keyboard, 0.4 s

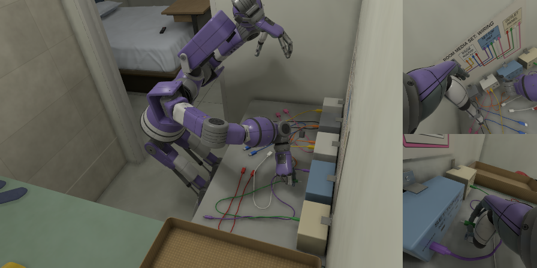R 232 976 845, 32 94 -13, -38 0 -92, 1, tips 17 34 107, 19 56 108, 7 45 65, -10 42 57. L 193 533 1106, 0 100 0, -92 0 38, 96, tips 15 12 123, 21 -106 124, 4 -106 125, -13 -107 122. Base. Camera 1015, -9 62 78, 99 15 0

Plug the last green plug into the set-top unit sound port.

R> d11 r1 s6 e2 x1
